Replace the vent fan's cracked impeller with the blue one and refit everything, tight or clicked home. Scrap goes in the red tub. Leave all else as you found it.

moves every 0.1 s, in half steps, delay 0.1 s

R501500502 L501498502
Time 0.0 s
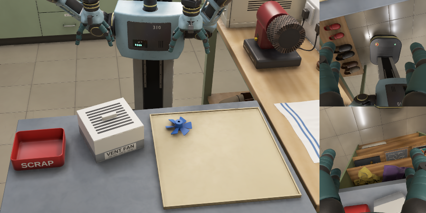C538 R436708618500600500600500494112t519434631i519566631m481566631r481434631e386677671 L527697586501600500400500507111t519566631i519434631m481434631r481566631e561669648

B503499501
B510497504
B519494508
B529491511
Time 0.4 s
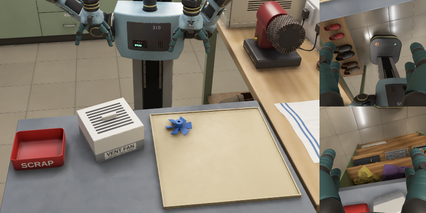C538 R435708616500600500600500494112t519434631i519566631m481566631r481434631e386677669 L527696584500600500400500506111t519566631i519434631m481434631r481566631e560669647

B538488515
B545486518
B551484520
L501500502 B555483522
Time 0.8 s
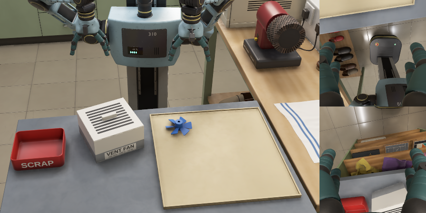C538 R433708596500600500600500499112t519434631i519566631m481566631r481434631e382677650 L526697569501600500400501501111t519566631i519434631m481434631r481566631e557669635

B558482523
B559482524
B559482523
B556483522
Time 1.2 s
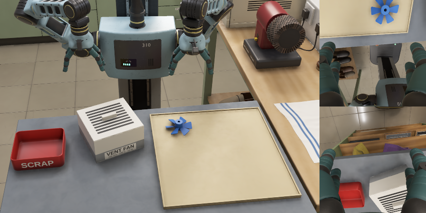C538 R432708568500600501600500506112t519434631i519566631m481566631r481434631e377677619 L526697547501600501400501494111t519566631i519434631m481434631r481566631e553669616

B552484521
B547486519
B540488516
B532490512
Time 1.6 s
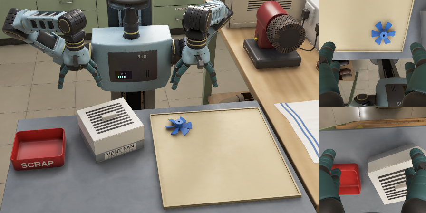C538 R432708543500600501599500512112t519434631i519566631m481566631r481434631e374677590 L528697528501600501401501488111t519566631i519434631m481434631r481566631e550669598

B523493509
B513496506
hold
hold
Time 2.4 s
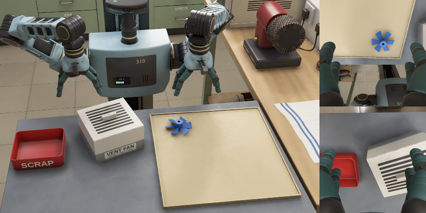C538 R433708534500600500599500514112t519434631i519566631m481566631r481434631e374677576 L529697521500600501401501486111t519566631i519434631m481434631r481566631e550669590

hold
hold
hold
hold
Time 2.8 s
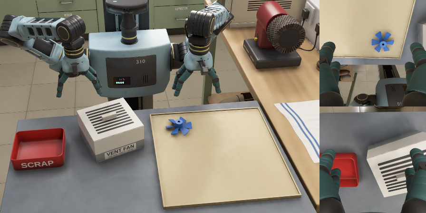C538 R433708534500600500599500514112t519434631i519566631m481566631r481434631e374677576 L529697521500600501401501486111t519566631i519434631m481434631r481566631e550669589

Re499496498 L501502502e502494499
R501500502e497492497 Le506488500
Re494486496 Le509482501
Re494484496 Le510480503
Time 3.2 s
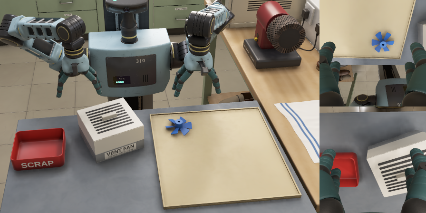C538 R433708534500600500599500514112t519434631i519566631m481566631r481434631e374676576 L529697521500600501401501486111t519566631i519434631m481434631r481566631e550669590

R501502502e492480497 Le512476502
Re492478497 Le514472503
Re490474496 Le514468503
Re490472496 Le514464503
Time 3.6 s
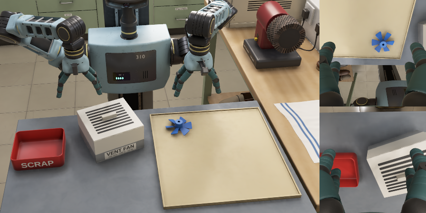C538 R434708534500600500599500514112t519434631i519566631m481566631r481434631e373673576 L529697521501600501401501486111t519566631i519434631m481434631r481566631e552664591

Re489470494 Le516462502
Re489466494 Le515460500
Re489464494 Le515458500
Re491464493 Le515458500
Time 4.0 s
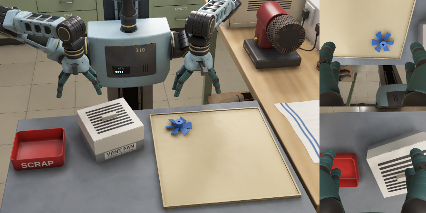C538 R434708534500600501599500514112t519434631i519566631m481566631r481434631e371668575 L529697521501600501401501486111t519566631i519434631m481434631r481566631e555658591

Re491464493 Le514458498
Re491464493 Le512458497
Re493464492 Le512458497
Re493464492 Le511460496
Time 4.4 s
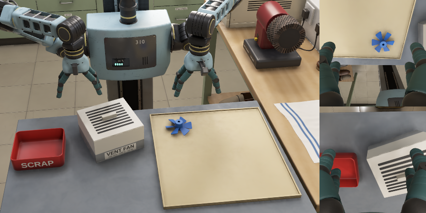C538 R433708534500600501599500514112t519434631i519566631m481566631r481434631e369661574 L529697521501600501401501486111t519566631i519434631m481434631r481566631e557650592

Re494464491 Le510460494
Re494464491 Le510460494
Re494464491 Le510460492
Re496464491 Le508460493
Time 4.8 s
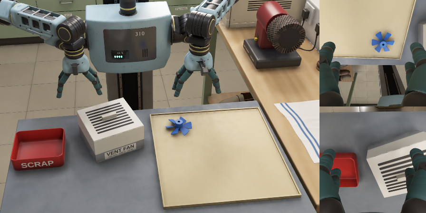C538 R434708534500600500599500514112t519434631i519566631m481566631r481434631e368655573 L529697521501600501401501486111t519566631i519434631m481434631r481566631e560643591

Re496464491 Le507460491
Re498462490 Le507460491
Re498462490 L499498503e506460489
Re500462489 Le504460490
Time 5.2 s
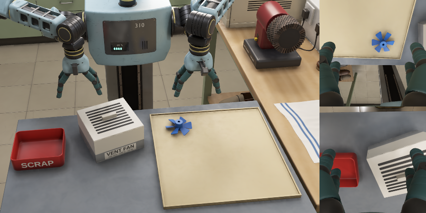C538 R434708534500600501599500514112t519434631i519566631m481566631r481434631e367648571 L529697521501600501401501486111t519566631i519434631m481434631r481566631e561636591

Re499462487 Le504460488
R499496503e500462489 L501498502e504460488
Re500466489 Le502466488
Re501474491 Le503474490
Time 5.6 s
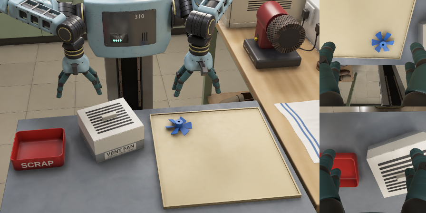C538 R433708534500600501599500514112t519434631i519566631m481566631r481434631e367641569 L529697521501600501401501486111t519566631i519434631m481434631r481566631e562628589

Re501480493 Le501482493
hold
Re502488495 Le500490494
hold
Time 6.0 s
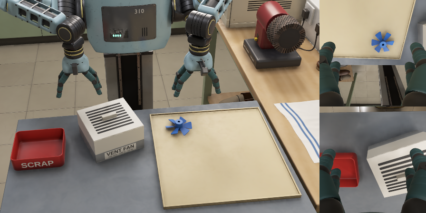C538 R433708534500600500599500514112t519434631i519566631m481566631r481434631e367637568 L529697521500600501401501486111t519566631i519434631m481434631r481566631e562624588

hold
hold
hold
R490498487500480494500t500506500i500494500m500494500r500506500e483528494 L466496501500510500500t500494500i500506500m500506500r500494500e495508483
R482500473500458489500t500512500i500488500m500488500r500512500e467556492 L431498500500522500500t500488500i500512500m500512500r500488500e490520463
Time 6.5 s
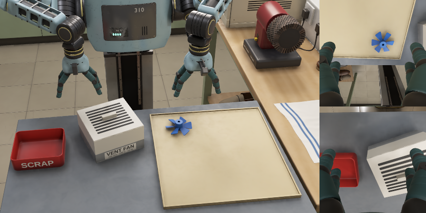C538 R433708534500600500599500514112t519434631i519566631m481566631r481434631e367637568 L529697521500600501401501486111t519566631i519434631m481434631r481566631e563623588

R474504463500442483500t500511500i500489500m500489500r500511500e459570495 L391498497500540500500t500488500i500512500m500512500r500488500e483536442
R472508462497436482500t500511500i500489500m500489500r500511500 L367498495500556500500t500489500i500511500m500511500r500489500e462536433
R474510463494434481500t500511500i500489500m500489500r500511500 L353498494499570503500t500489500i500511500m500511500r500489500e438526432
R478510468493434481500t500511500i500489500m500489500r500511500 L348498497499578503500t500489500i500511500m500511500r500489500e416520437
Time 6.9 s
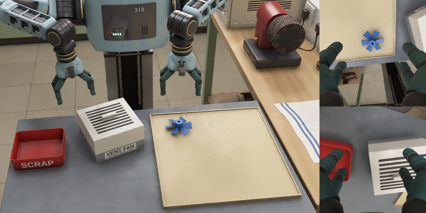C538 R430709528508600502590492543090t519447631i519554632m481554632r481447632e361647567 L513697520501600501400501507089t519552631i519447631m481447631r481553631e559628579

R482512471493434481500t500511500i500490500m500490500r500510500 L346498497499584503500t500489500i500511500m500511500r500489500e405520441
R484514470490436480500t500511500i500490500m500490500r500510500 L346500497499588503500t500489500i500511500m500511500r500489500e396526445
R484518470487436479500t500511500i500489500m500489500r500511500 L348506497499586503500t500489500i500511500m500511500r500489500e389532450
R484520472485436480500t500512499i500489499m500489499r500511499 L352518497499580503500t500488500i500511500m500511500r500489500e386540458
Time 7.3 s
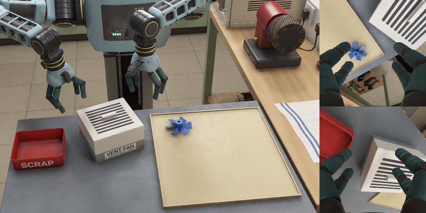C538 R427711522519598503565484575063t519462632i519541632m481541632r481459632e357653569 L486696519501600500415501553062t519538631i519459631m481459631r481541631e543631569

R487524473484436481500t500512499i500489499m500489499r500511499 L372542498499570503500t500488500i500512500m500512500r500488500
R490526474481436480500t500512500i500488500m500488500r500512500 L399568500499556503500t500494500i500512500m500512500r500488500
R495530476479436480500t500511500i500488500m500488500r500512500 L440578501499538503500t500494500i500506500m500506500r500494500
R495534478478438479500t500511500i500488500m500488500r500512500 L472574500499520503500i500506499m500506499r500494499
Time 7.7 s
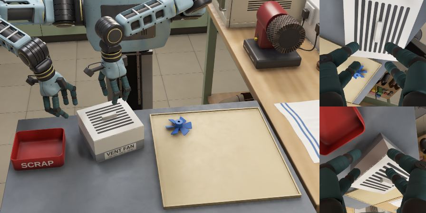C538 R424715517530595505529486595036t519476631i519528631m481528631r481472631e355658570 L463703518501600501446500584036t519525631i519473632m481473632r481527632e525639562

R497540482477442481500t500505500i500488500m500488500r500512500 L494548500t500490497i500514496m500514496r500486496
R498544486480450482500t500505500i500495500m500495500r500505500 Lt500498499i500503499m500503499r500497499
R500542494485468489500i500495500m500495500r500505500 Lt500501500
R499538498491484495500t500505499i500494498m500494498r500506498 Li500496501m500496501r500504501
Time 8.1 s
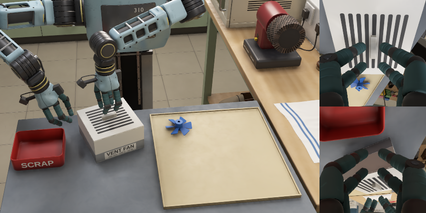C538 R424722513540591506493497600013t519486631i519515631m481515631r481485631e354662569 L459713518500600500453500588018t519518630i519483630m481483630r481517630e522644560

R501524502t500512494i500480491m500480491r500520491 Li500498501m500498501r500502501
Rt500504498i500493497m500493497r500507497
Rt500496502i500504502m500504502r500496502
hold
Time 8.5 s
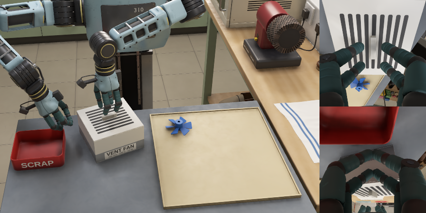C538 R423728513542591506485500599000t519493628i519506628m481506628r481494628e354664569 L459713518500600500453500588025t519521631i519479631m481479631r481521631e522644560

hold
hold
hold
L503498503
R503496503 L504498505
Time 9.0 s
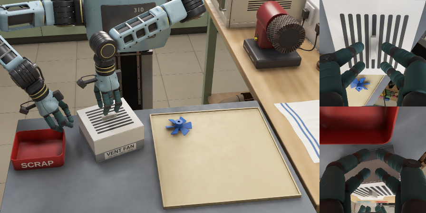C538 R423728513542591506486500599007t519488631i519512631m481512631r481488631e354664569 L459713518500600500453500588025t519521631i519479631m481479631r481521631e522644560

hold
hold
R501498504
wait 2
L501520504500502500500
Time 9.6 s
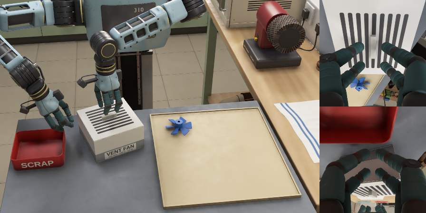C538 R424727513542591506486500599007t519488631i519512631m481512631r481488631e354664569 L459713518500600500453500588025t519521631i519479631m481479631r481521631e523644560

L501540504t500496500i500505500m500505500r500495500
L501550504
L501542504t500496500i500505500m500505500r500495500
L503526503t500496500i500505500m500505500r500495500
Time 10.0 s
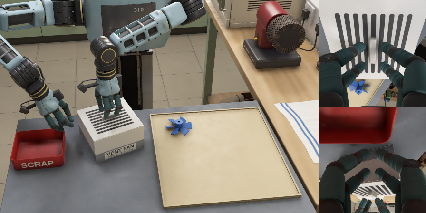C538 R424727513542591506486500599007t519488631i519512631m481512631r481488631e354664569 L459718518500600500454500589019t519518631i519482631m481482631r481518631e522646559

Lt500496500i500505500m500505500r500495500
Lt500496500i500505500m500505500r500495500
Lt500496500i500505500m500505500r500495500
L501500502t500501500i500500499m500502500r500501500
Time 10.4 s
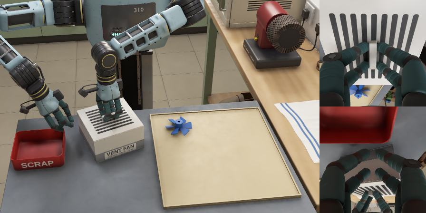C538 R424727513542591506486500599007t519488631i519512631m481512631r481488631e354664569 L459721518500600500454500589010t519513631i519487631m481487631r481513631e522647558

Lt500485493i500524488m500523488r500476488
Lt500471481i500542467m500542467r500458467
L503500503500502500500t500463470i500549448m500549448r500451447
L515498505500516500500t500464471
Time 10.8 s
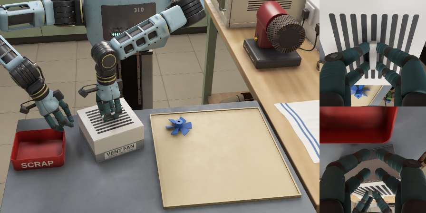C538 R424727513542591506486500599007t519488631i519512631m481512631r481488631e354664569 L459722518500600500454500589005t519511630i519490630m481490630r481511630e522648558

L526498507498532501500t500465472r500452448e522494500
L540498508498548501500t500465473e534494499
L548498507500558500500m500546450e539496500
L547498505500558500500
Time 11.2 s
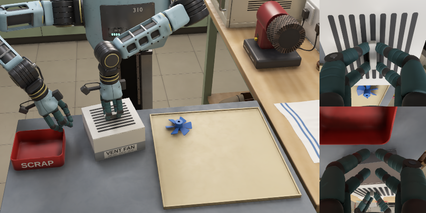C538 R423727513542591506486501599007t519488631i519512631m481512631r481488631e354664569 L463722519500600500472500596004t519510629i519489630m481491630r481511630e525647558

L541498505500548500500
L525498503500518500500
L512498502500490500500
L505498502500482500500
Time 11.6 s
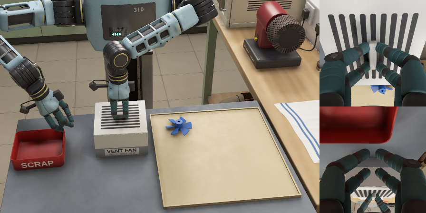C538 R424727513542591506486500599007t519488631i519512631m481512631r481488631e354663569 L468722520500600500492500600004t519510629i519490630m481490630r481511630e532646558

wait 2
Li500546450m500548449r500453449
hold
R508498503
R528500510500502500500
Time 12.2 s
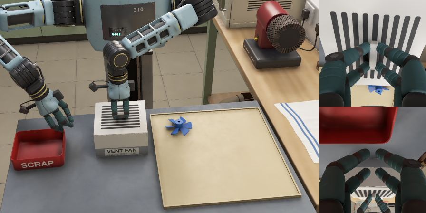C538 R423727513542591506486500599007t519488631i519512631m481512631r481488631e354663569 L468722520501600500487500599004t518511629i519491630m481489630r481510630e532646559

R552506518
R572520523500506500500e524488469
R577534525500506500500
R558552520500506500500
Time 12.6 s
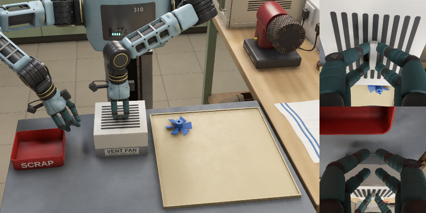C538 R430729515542591505487500599007t519488631i519512631m481512631r481488631e356662566 L468722520501600500487500599004t518511629i519491630m481489630r481510630e532646559

R536564514502506499500
R521558509e513524480
R517542506500504500500e507526486
R514522503e503518492
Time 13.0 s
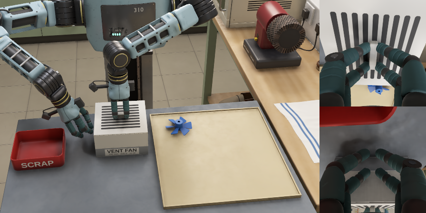C538 R438739517542591505490499600007t519488631i519512631m481512631r481488631e360663561 L468722520501600500487500599004t518511629i519491630m481489630r481510630e531646559

R510508503e504506494
R510500503 L503498501500496504500
R510498503 L501498502499496509500
R510500503 L501496502500496511500
